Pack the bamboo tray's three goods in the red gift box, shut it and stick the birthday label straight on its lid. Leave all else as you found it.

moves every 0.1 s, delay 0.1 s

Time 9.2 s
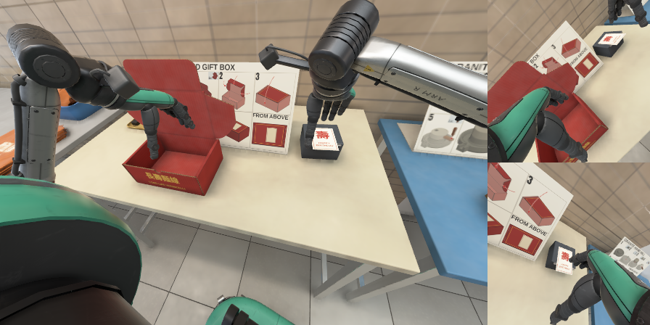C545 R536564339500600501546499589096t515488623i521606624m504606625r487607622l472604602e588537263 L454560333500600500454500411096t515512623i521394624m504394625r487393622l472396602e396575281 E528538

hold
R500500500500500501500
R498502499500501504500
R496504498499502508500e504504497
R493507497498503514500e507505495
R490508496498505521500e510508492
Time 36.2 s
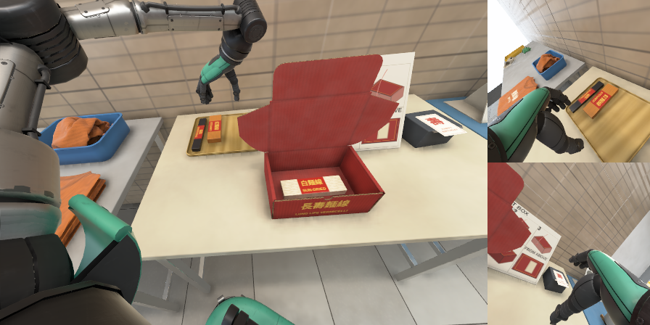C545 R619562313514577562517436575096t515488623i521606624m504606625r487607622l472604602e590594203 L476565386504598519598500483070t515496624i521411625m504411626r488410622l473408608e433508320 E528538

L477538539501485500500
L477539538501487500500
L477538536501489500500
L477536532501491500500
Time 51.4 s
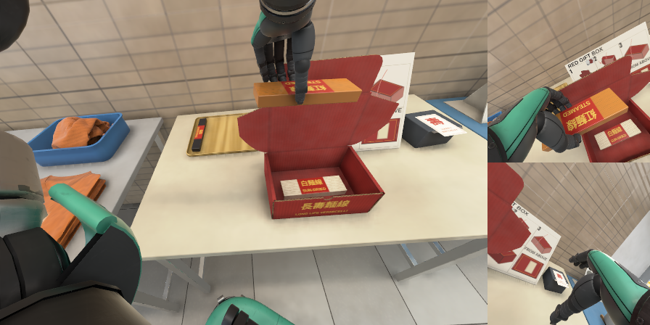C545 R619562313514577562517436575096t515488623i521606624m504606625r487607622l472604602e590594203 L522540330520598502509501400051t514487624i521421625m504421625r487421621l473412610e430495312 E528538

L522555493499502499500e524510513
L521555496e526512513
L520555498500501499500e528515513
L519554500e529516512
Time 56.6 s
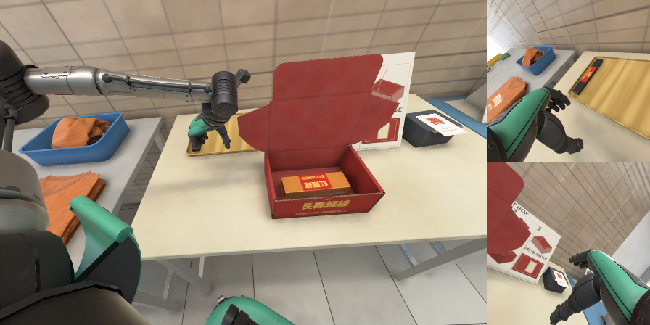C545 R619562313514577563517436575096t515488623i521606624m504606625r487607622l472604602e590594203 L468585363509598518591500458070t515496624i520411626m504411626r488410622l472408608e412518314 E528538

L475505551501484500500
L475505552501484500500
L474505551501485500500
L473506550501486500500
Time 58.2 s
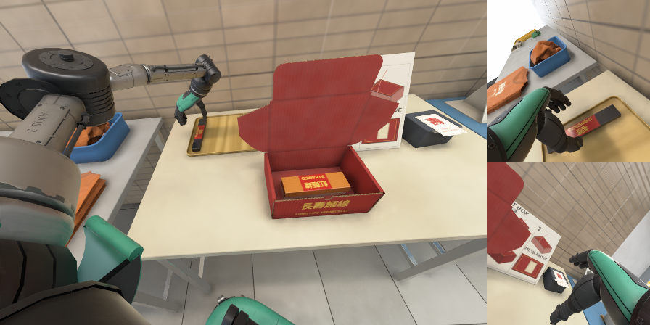C545 R619562313514577562517436575096t515488623i521606624m504606625r487607622l472604602e590594203 L442594406500598521600500502055t515488625i521418626m504419626r488419622l473418610e431527324 E528538

L501515500t500497500m500504500r500504500l500503500
L501515500t500498500r500502500l500502500
L501514500t501496499i500503499m500503499
L501514500t500499500i500501500m500501500
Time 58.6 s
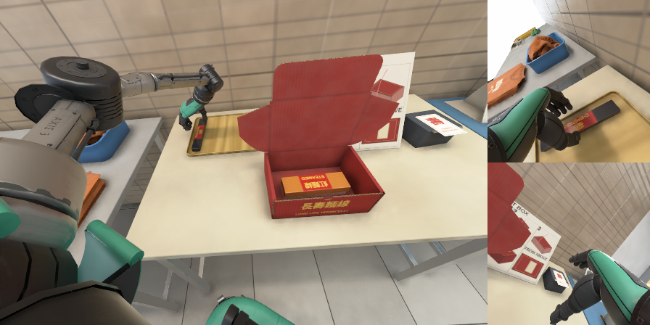C545 R619562313514577562517436575096t515488623i521606624m504606625r487607622l472604602e590594203 L443600407500598521600500503043t515483625i521424626m504425626r488424622l473422609e432530324 E528538

L500513500500499500500
L500513500m500499500
L500511500
L500510500
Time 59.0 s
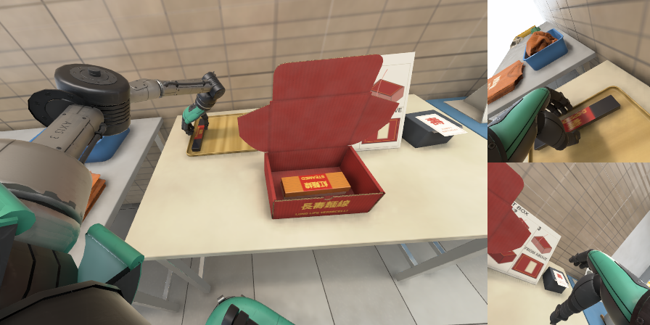C545 R619562313514577562517436575096t515488623i521606624m504606625r487607622l472604602e590594203 L443606407499598521600500504042t515482625i521425626m504425625r487424622l473422609e434533325 E528538

L500509500
L500508500
L500505500
hold
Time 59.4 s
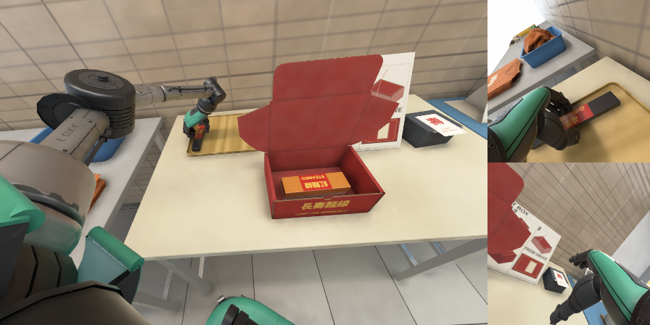C545 R619562313514577562517436575096t515488623i521606624m504606625r487607622l472604602e590594203 L443610407499598521600500504042t515482625i521425626m504424625r487424622l473422609e435535325 E528538

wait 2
Lt500494500i500506500m500505500r500505500l500504500
hold
Lt500495500i500506500m500505500r500505500l500504500
Lt500495500i500506500m500505500r500505500l500504500
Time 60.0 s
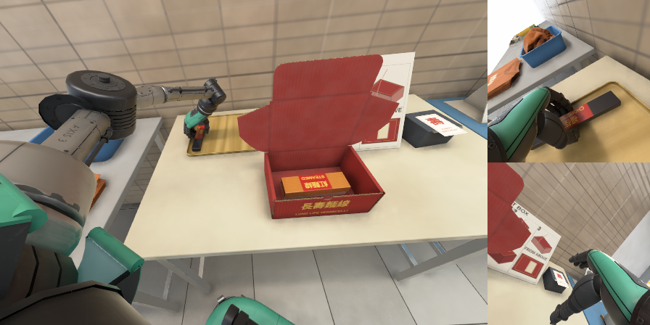C545 R619562313514577562517436575096t515488623i521606624m504606625r487607622l472604602e590594203 L443610407499598521600500504032t515477625i521430626m504429625r487428622l473426609e435535325 E528538

Li500506500m500505500r500505500l500505500
Lt500501500i500501500m500505500r500505500l500505500
Lt500493499i500504499m500500499l500507500
Lt501484496i499508498m500501499r500501500
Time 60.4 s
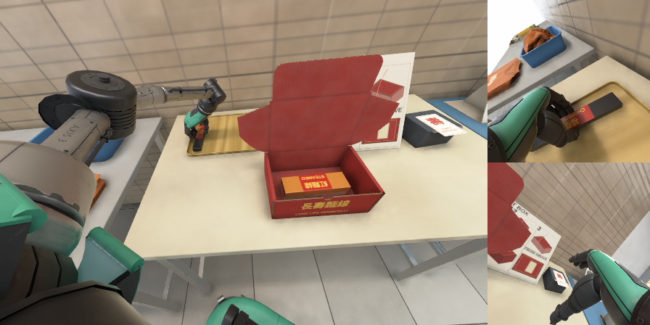C545 R619562313514577562517436575096t515488623i521606624m504606625r487607622l472604602e590594203 L443610407499598521600500504030t515478625i521433626m504433626r487433622l472432609e435535325 E528538

Lt502476493i499511497m500503499r500502499
L500500499t502476493i499512497m501504499r500503499
L500492499t501477493i500514496m501506498l500502499e500494501
L500478500e496486498
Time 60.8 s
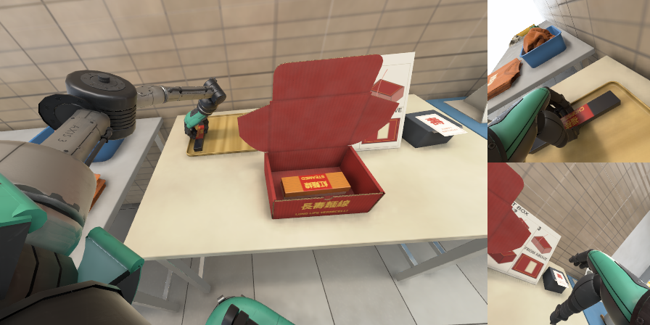C545 R619562313514577562517436575096t515488623i521606624m504606625r487607622l472604602e590594203 L443610407499598521600500504027t516474624i521433626m504433625r487433622l472435610e435534325 E528538

L503463499500502500500e491480497
L508455495500505500500e487477496
L515452490500509500500
L521451485500514500500
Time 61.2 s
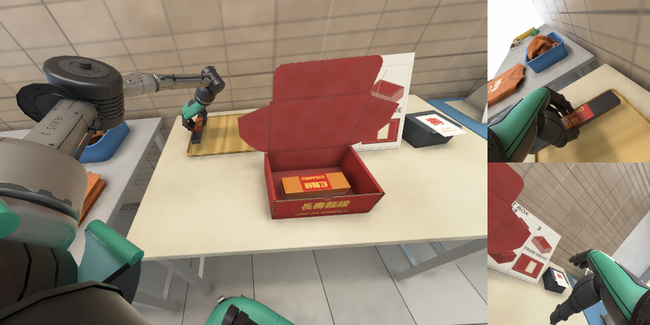C545 R619562313514577562517436575096t515488623i521606624m504606625r487607622l472604602e590594203 L445595406501598521600500499027t516475624i521433626m504433625r487434622l472436609e430525323 E528538

L524453478500517501500
L524455473500518501500t500478493l501500500
L524457469499519500500e475483485
L523460465499520500500e476486485
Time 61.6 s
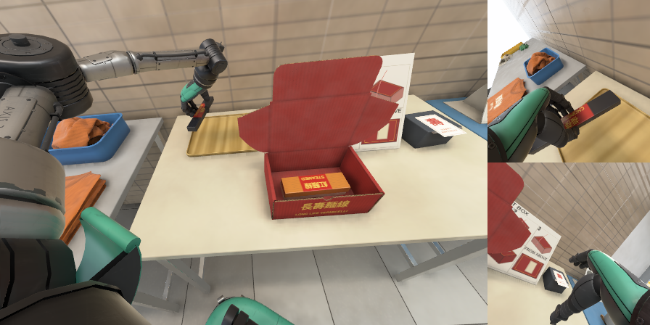C545 R619562313514577562517436575096t515488623i521606624m504606625r487607622l472604602e590594203 L455576397505598521597500475027t516475624i521433626m504433625r487434622l473436609e419518318 E528538

L521462462499520500500e476489484
L520465459499520500500
L520466457499520500500
L519469455499520500500
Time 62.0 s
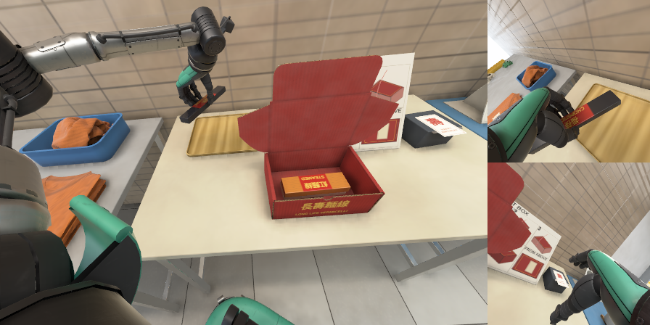C545 R619562313514577562517436575096t515488623i521606624m504606625r487607622l472604602e590594203 L464561381511598519586500449027t516475624i521433626m504433625r487433622l473436609e410515311 E528538

L518471453499520500500t499478493l500499500
L518473451499520500500
L519476450499520500500e488498489
L519480449499520500500e490495489
